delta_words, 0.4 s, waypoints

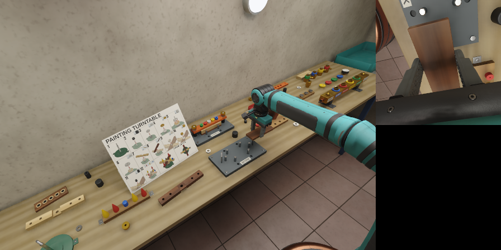R 286 710 757, 0 100 1, -51 0 86, 49. Base. Camera 840, -7 64 77, 99 11 0

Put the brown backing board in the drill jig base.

R left 99 down 12 near 41 tipaway 0 close 10
